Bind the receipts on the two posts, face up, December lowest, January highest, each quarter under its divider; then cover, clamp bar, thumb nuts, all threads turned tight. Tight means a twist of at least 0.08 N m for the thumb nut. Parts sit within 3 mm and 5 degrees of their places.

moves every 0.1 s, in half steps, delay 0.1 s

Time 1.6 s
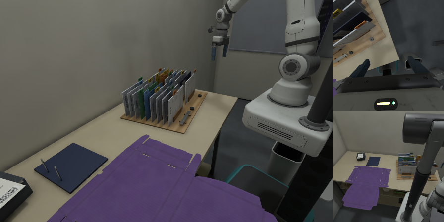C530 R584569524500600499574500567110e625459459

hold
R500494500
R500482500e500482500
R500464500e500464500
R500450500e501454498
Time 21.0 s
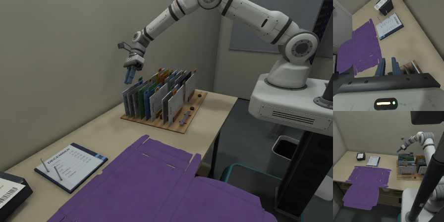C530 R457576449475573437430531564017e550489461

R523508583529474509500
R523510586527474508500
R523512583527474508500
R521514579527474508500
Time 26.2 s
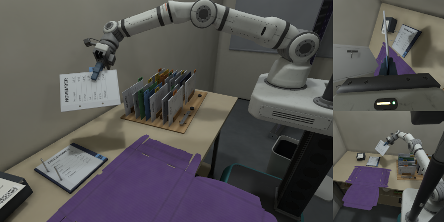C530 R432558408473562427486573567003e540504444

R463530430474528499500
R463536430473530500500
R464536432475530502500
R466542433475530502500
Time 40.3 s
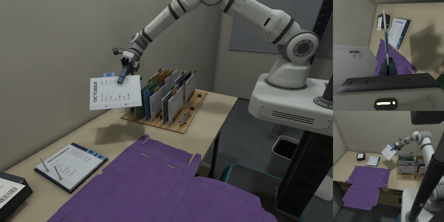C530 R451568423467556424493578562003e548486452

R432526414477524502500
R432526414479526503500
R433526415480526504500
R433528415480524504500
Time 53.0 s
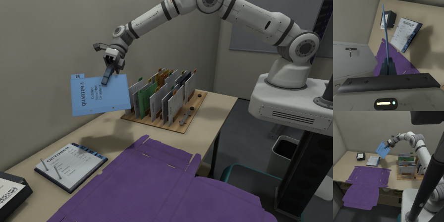C530 R441562407473562427487573567001e544492443

R444522433474530499500
R444524433473530500500
R444526433475530502500
R445532436473530503500
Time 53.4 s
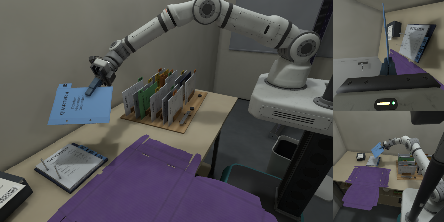C530 R430567392458549424501584554001e540500437

R446538440475530505500
R452552448475530505500
R460566457475530507500
R470584471477530509500
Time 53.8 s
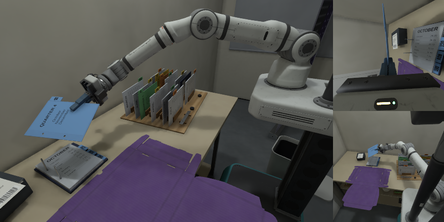C530 R419576380441534427509593536001e537512429

R476594482477530509500
R482598490478528510500
R488594495481524510500
R493576502488520508500
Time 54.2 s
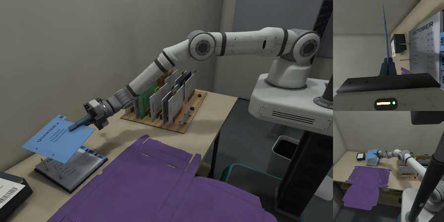C530 R415595376426519435509598519001e535529424

R497554503492514506500
R500528503495508503500
R502516501
R499502502499502502500
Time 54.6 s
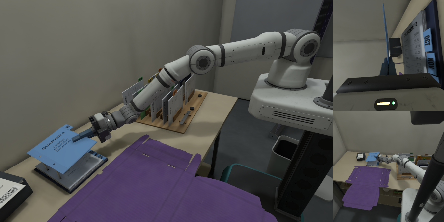C530 R414605376420513441507599512001e535542421

hold
hold
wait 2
R500502500
R500506500
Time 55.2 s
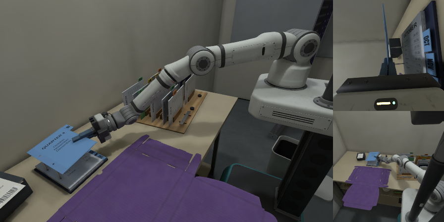C530 R414605377420513441507599512001e536543421

R500508500
R500506500
R502508501
R503510500
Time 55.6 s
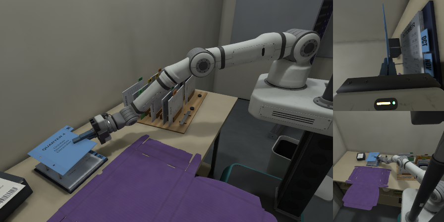C530 R414607377420513441507599512001e536545421

R500512500
R500512500
R500510500
hold
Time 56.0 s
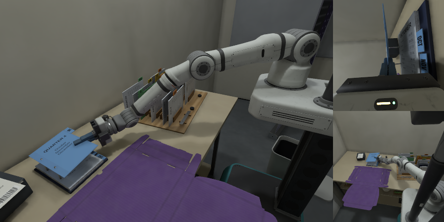C530 R414610377420513441507599512001e536548421

hold
hold
R500516500503500500500
R500532500505500497500
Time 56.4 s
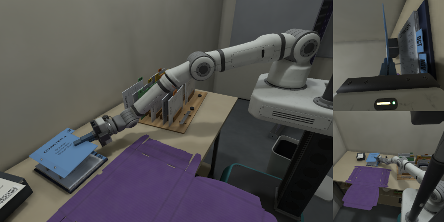C530 R414610377420513441507599512001e536548421

R501540498507500495500
R501532498505500497500
R501528498504500498500
R500524500504500498516
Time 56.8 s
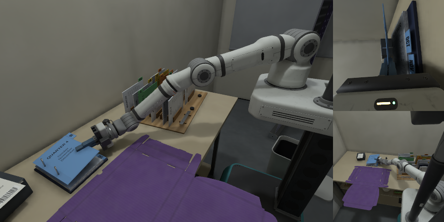C530 R414618376420517442509598516001e537555421

R500514500
R500504500
hold
R504500501
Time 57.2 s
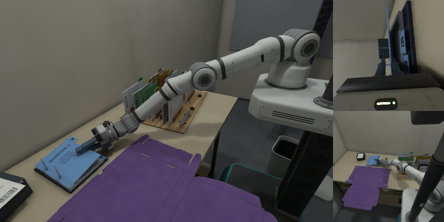C530 R414620376420519442510598518017e538559421

R526500510
R552500519
R577498527
R594500532
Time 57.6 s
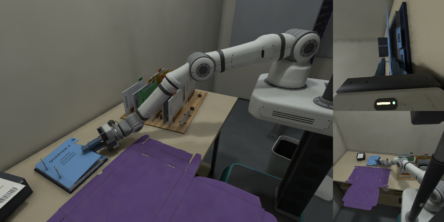C530 R421620379420518442510598518017e536549421

R584496528
R559492520
R532472509507494501500
R514446502516486503500
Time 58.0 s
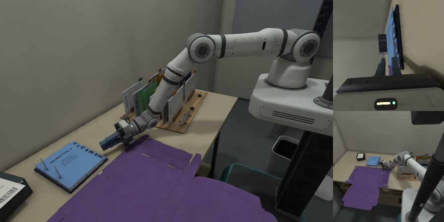C530 R436619384420519442510598518017e535532424

R504416498523478507500
R504406495526474510500
R505400497529472509500
R510400504529472509500
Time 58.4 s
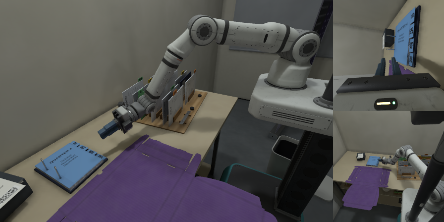C530 R437602384429524434500594535017e536517427

R523406523527474508500
R540418543525476508500
R555430561523478507500
R563442574519480506500
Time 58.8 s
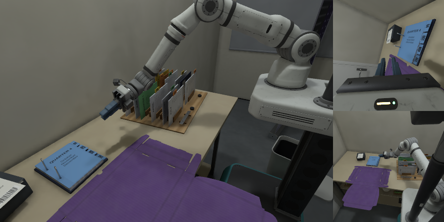C530 R443584390439533428487585551017e541498432

R568452580519480506500
R570458585519480506500
R571462586520480504500
R573468587522480506500
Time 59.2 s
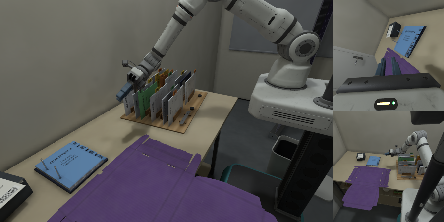C530 R457574407447541426475577559017e549482442

R573472587522480506500
R574478588520480507500
R576482590522478506500
R576486590522478506500
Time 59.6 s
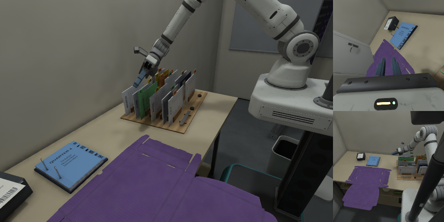C530 R472568425455550426463565566017e558472452

R574488591523478507500
R576494593523478507500
R576498593523478507500
R576502593523478507500
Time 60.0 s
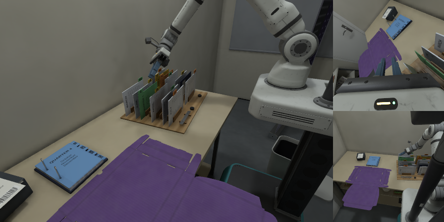C530 R488566444464560428449552569017e568465461

R576504593523476507500
R576508595524476505500
R575512594524478505500
R575514594523478507500
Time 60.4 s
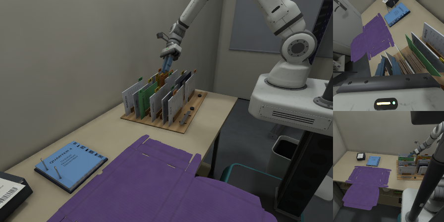C530 R503567463472569434436538567017e575461468

R576516593523476507500
R575520594524476505500
R575522594524478505500
R573524593523478507500
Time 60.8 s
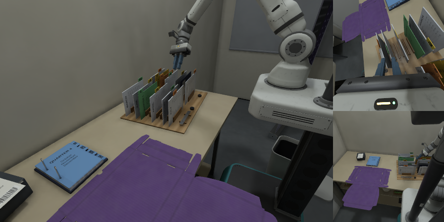C530 R518571483478578442424523560017e582459475

R573526593523478507500
R572528594523478507500
R569532592523478507500
R565534586523480507500
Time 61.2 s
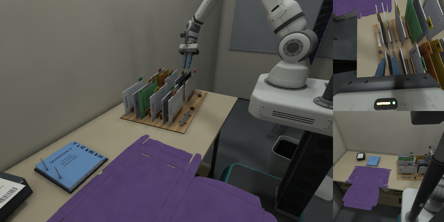C530 R533576502481586452414510550017e588459482

R553536567520484504500
R536538547516486503500
R519530524
R506514511504496501500
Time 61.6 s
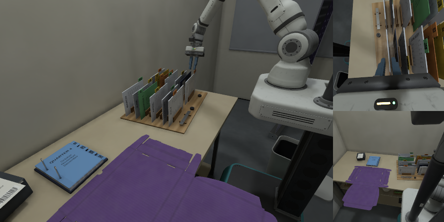C530 R542583515483590461409500541017e592461488

hold
hold
R498524499
R497550500
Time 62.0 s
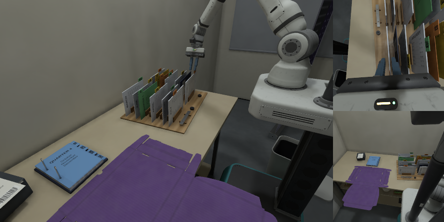C530 R543584515483591462408500540017e592462489

R500568500
R499568502
R500558500
R500542500
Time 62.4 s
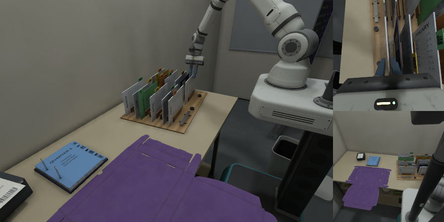C530 R543598515483591461408500540017e588469494

R500522500
hold
R500500500
R500500500500500500483
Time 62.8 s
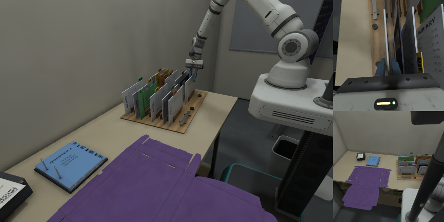C530 R543602515483591461408500540017e586472496

hold
hold
hold
hold
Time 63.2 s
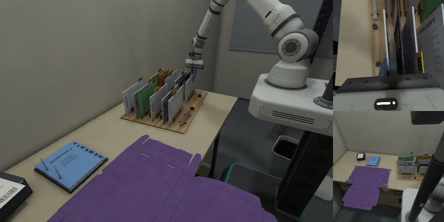C530 R543602515483591461408500540004e586472496

hold
R500494500
R500468500
R500436500
R501408498
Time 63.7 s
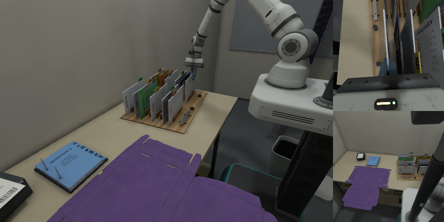C530 R542598515483591461408500540003e587471495

R501394498
R500386500
R500384500
R495386493498502499500
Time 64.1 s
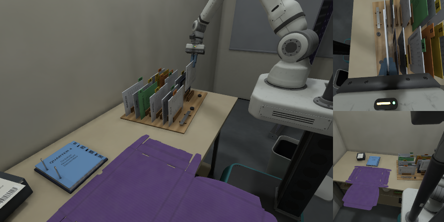C530 R542576515483591462408500540003e593459487

R488392484498506496500
R468412461494514489500
R448438438489520485500
R431472424487524481500
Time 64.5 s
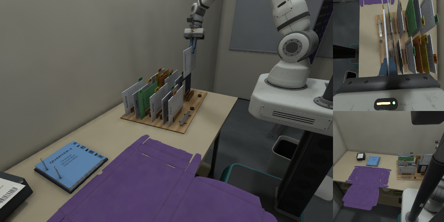C530 R538556510485591461412506546003e599451477

R426494417486526480500
R425506413485528481500
R423508412483530483500
R423508412483530483500
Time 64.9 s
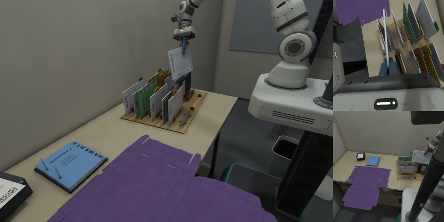C530 R523555493490589455424523561003e591452471

R422510413482528484500
R423510415481528486500
R423512415481528486500
R422512413479528487500
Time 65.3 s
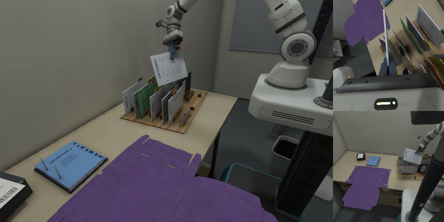C530 R507557475490584446441539571003e581456467

R422514413479528487500
R422516413479528490500
R420516415478528492500
R420516415478528492500
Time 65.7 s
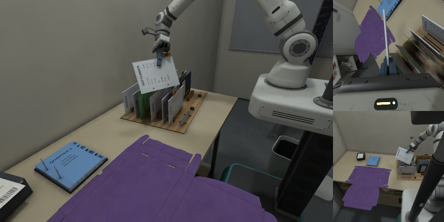C530 R491560456487577437460554574003e572462463

R422518416478526492500
R420518415478526494500
R419518416477526496500
R421520418477526496500
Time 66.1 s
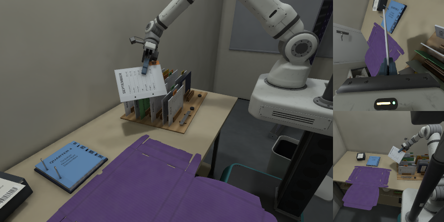C530 R475564438479568430478567571003e562469458

R419522419477526496500
R419522419477526499500
R419522419479526500500
R419524419479526500500
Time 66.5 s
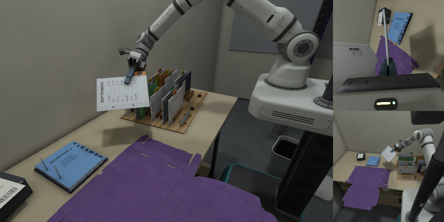C530 R459568421468557424492578562003e553479452

R419526419479526500500
R419526422479526503500
R419526422479526503500
R421526423479524503500
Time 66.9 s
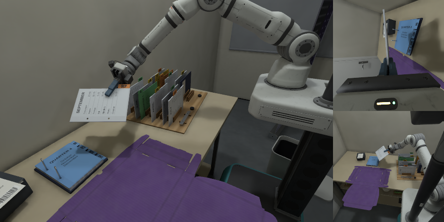C530 R442574404454546424503586550003e545490443

R421530423480524504500
R421534426479526506500
R424540429479526506500
R432556438478528507500
